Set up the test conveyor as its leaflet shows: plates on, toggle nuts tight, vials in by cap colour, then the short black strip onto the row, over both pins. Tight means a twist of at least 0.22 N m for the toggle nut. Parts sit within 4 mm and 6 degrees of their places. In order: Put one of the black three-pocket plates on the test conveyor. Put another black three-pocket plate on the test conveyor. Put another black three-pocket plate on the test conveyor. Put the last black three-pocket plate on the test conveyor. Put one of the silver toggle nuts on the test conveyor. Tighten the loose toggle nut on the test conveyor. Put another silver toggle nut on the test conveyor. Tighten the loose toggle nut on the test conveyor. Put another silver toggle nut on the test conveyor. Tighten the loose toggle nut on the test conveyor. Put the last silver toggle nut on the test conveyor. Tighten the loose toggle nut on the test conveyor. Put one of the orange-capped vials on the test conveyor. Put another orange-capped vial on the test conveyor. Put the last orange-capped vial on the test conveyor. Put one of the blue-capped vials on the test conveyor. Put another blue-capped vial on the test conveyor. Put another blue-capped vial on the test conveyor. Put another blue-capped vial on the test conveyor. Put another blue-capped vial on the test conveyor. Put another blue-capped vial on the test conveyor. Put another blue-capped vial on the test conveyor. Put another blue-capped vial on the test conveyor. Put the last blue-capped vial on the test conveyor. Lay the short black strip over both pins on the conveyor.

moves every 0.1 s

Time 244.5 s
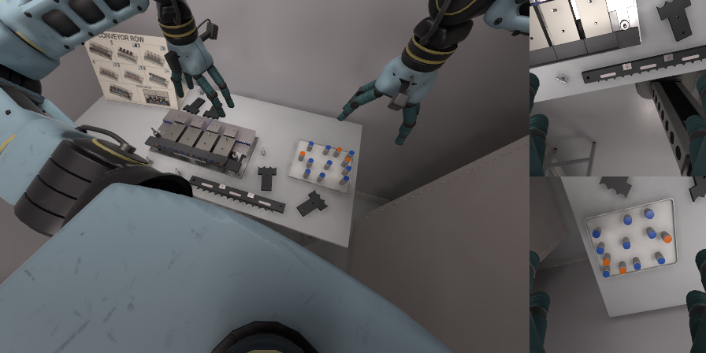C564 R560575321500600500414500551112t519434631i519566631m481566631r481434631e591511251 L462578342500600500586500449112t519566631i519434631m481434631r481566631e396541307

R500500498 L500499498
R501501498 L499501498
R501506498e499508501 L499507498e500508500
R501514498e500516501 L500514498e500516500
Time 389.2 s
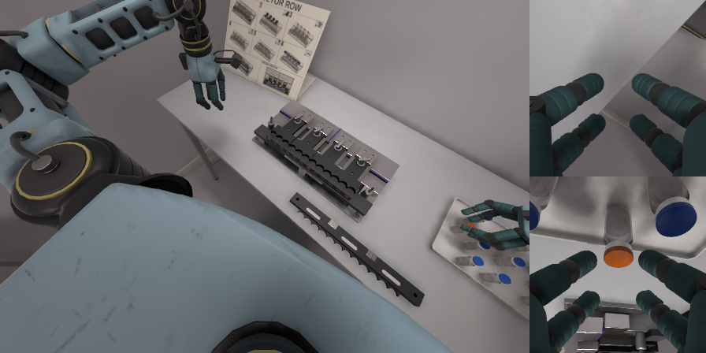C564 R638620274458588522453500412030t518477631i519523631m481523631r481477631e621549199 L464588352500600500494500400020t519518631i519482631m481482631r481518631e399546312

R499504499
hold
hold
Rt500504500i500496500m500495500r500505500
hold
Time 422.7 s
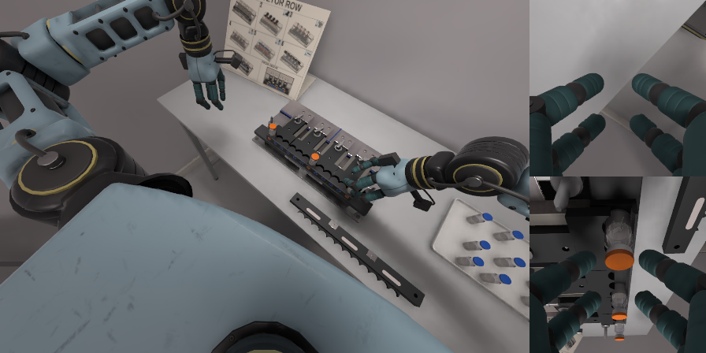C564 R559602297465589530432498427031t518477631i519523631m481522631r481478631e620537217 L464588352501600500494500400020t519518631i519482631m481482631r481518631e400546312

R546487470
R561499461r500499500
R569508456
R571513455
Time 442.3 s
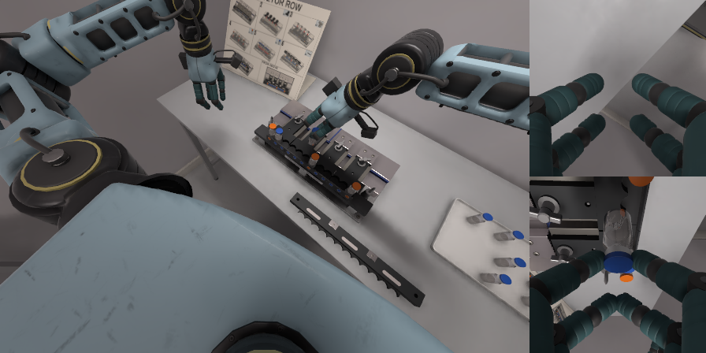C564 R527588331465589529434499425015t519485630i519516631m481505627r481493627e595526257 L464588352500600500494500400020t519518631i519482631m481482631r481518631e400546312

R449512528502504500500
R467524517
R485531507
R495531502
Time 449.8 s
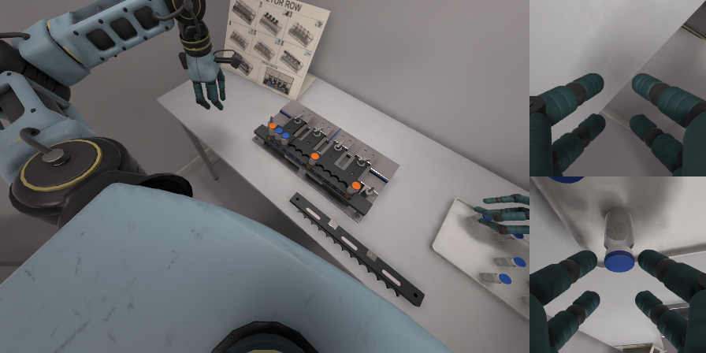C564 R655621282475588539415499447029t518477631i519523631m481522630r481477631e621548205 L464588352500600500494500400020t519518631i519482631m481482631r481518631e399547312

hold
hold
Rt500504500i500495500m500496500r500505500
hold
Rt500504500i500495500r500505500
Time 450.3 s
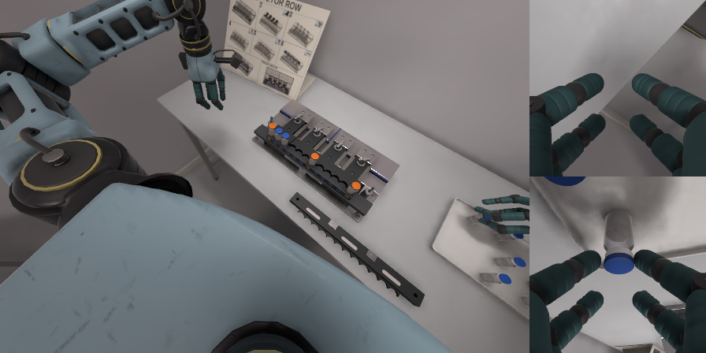C564 R655621282475588539415500447022t518481631i519519631m481519630r481481631e621548205 L464588352500600500494500400020t519518631i519482631m481482631r481518631e399547312

Rt500504500i500495500m500496500r500505500
Rt500504500i500496500r500505500
Rt500499500i500500499m500497501r500503500
Rt500502499i500495498m500498499r500503499
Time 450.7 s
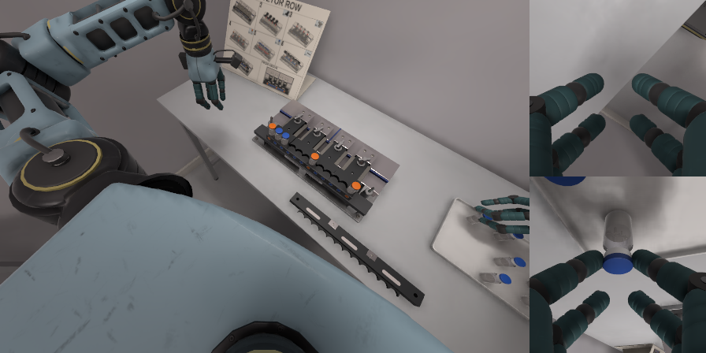C564 R655621282475588539415500447020t518482631i519518631m481516631r481485631e621548205 L464588352500600500494500400020t519518631i519482631m481482631r481518631e399547313

Rt500508497i500487495m500490496r500510496
Rt500513495i500480492m500483492r500517492
Rt500514495i500479491m500484493r500516492
Ri500479491
hold
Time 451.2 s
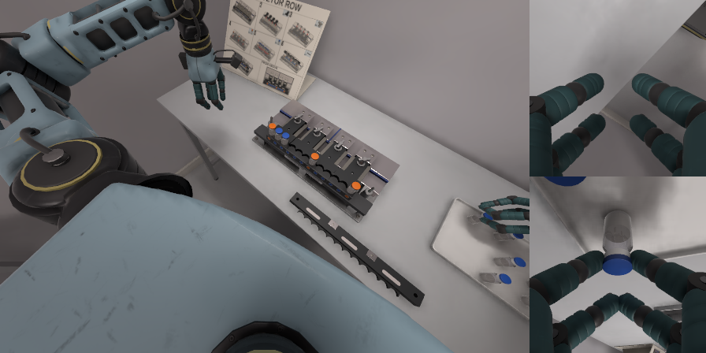C564 R655621282475588539415500447015t518484630i519516631m481506627r481495627e621548205 L464588352500600500494500400020t519518631i519482631m481482631r481518631e399547313

hold
R495485501
R487471504
R466465512501498500500
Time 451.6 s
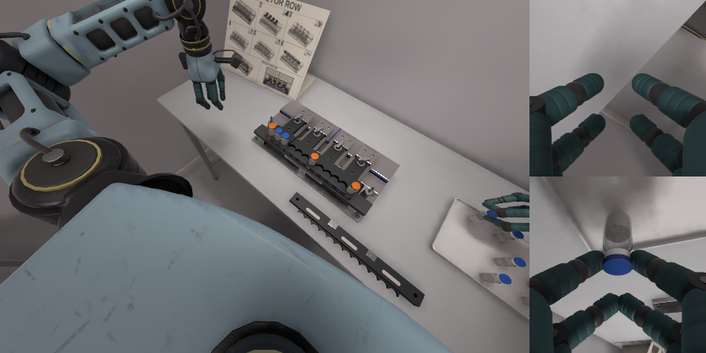C564 R652615283475588539415500447015t518484630i519516631m481506627r481495627e621547203 L464588352500600500494500400020t519518631i519482631m481482631r481518631e399547312

R445468520500497500500
R431472526500496500500e498487491
R425474529500495500500e499486499
R424475529500495500500
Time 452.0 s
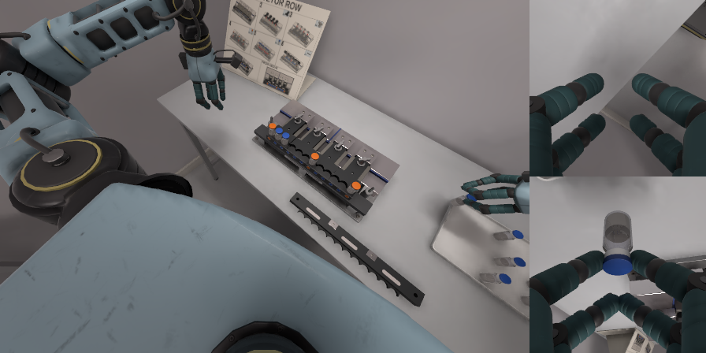C564 R630606292474589538418501443015t518484630i519516631m481506627r481495627e621543199 L464588352500600500494500400020t519518631i519482631m481482631r481518631e399547313

R423475529500495501500
R423475529500496501500
R422475529500496501500
R423474529500495501500e498482532
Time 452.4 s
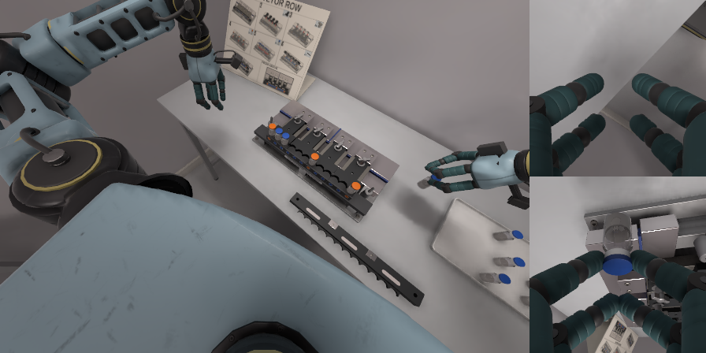C564 R603597302473589537420501439015t518484630i519516631m481506627r481495627e621538205 L464588352500600500494500400020t519518631i519482631m481482631r481518631e399547313

R423475529500495501500e495478539
R422478529500495501500e492477543
R421482529500495501500e488478548
R420487529500495501500e483480553
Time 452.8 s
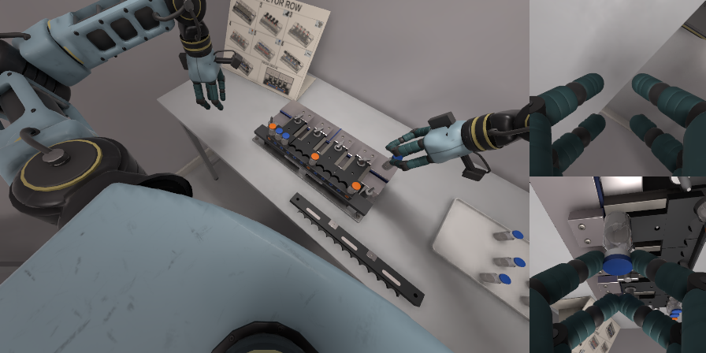C564 R577590312471589535424500435015t518484630i519516631m481506627r481495627e618530219 L464588352500600500494500400020t519518631i519482631m481482631r481518631e400547312

R420490530501496501500
R420493530501496501500
R420495530501496501500
R420496529500495501500
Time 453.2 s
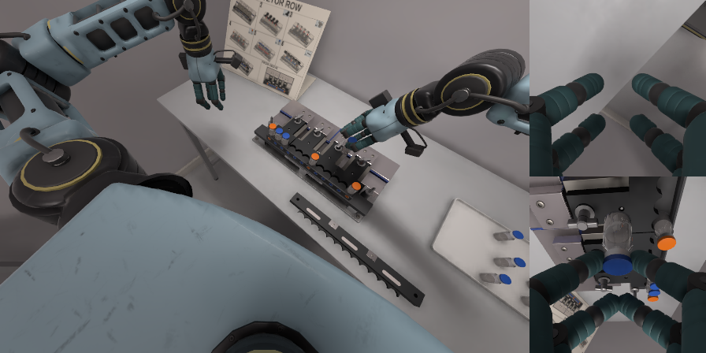C564 R550588323469589533427500431015t518484630i519516631m481506627r481495627e609524239 L464588352500600500494500400020t519518631i519482631m481482631r481518631e400547312

R420498529501495501500
R423499528501496501500e450496552
R429503526501496501500
R448513518
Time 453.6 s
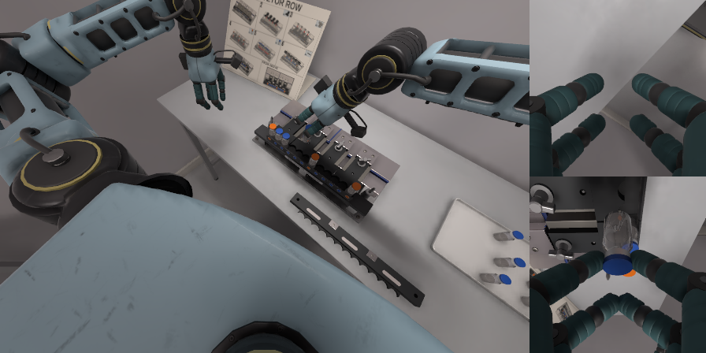C564 R524589332467589531431500427015t518484630i519516631m481506627r481495627e593523257 L464588352500600500494500400020t519518631i519482631m481482631r481518631e400547312

R468525510
R486532504
R495531501
R499521499
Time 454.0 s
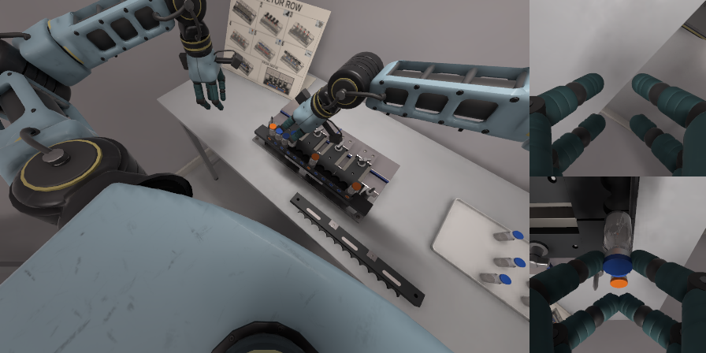C564 R518599334467589531432500427015t518484630i519516631m481506627r481495627e587527263 L464588352500600500494500400020t519518631i519482631m481482631r481518631e400547312

R500511499
hold
hold
hold
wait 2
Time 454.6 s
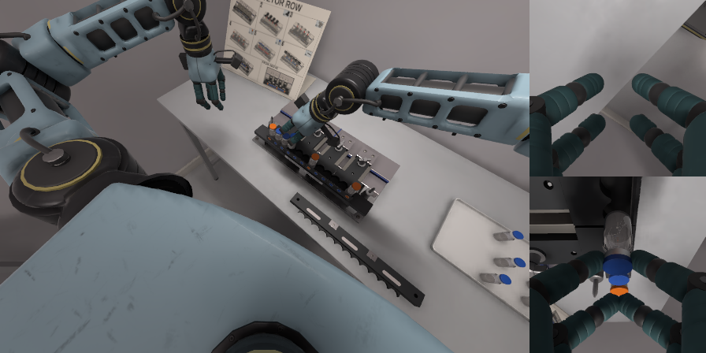C564 R518600334466589531432500427015t518484630i519516631m481506627r481495627e587528263 L464588352501600500494500400020t519518631i519482631m481482631r481518631e400547312

R501499498
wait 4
R501500497501500500500
R501500496502499500500
R500501496
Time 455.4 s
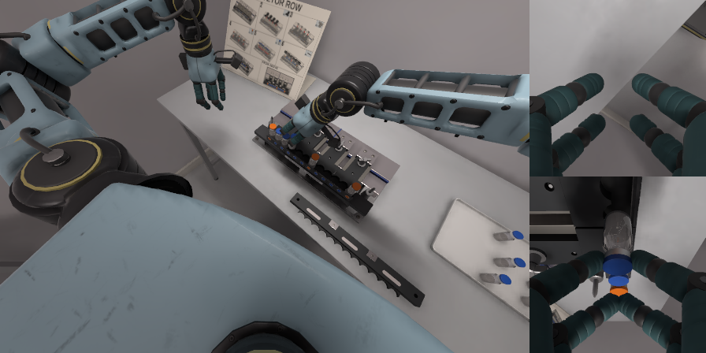C564 R519601334466588532432501427015t518484630i519516631m481506627r481495627e587528263 L464588352501600500494500400020t519518631i519482631m481482631r481518631e400547312

R500502497501500500500
R500504498
R500505499
R500506499
